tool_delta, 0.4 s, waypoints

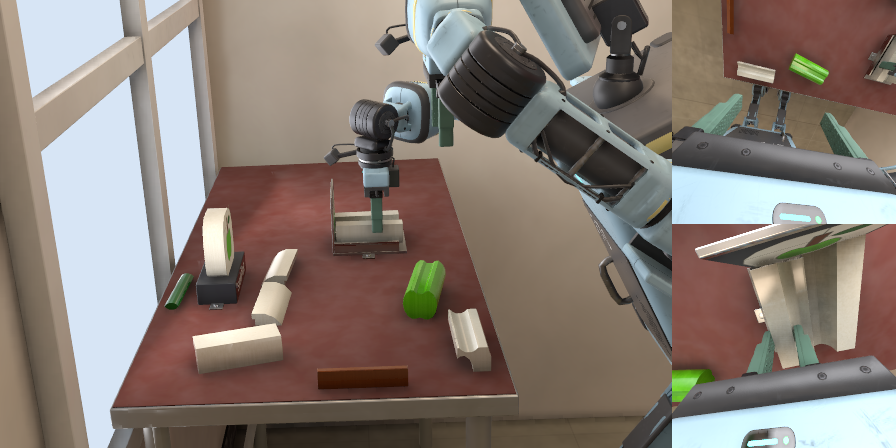R 51 616 1680, 0 100 2, 1 -2 100, 28. L 145 346 1348, 0 100 0, 1 0 100, 110. Base. Camera 1556, -2 34 94, 100 5 0

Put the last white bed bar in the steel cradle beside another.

R504500510500500500472 L500500500 B500500500
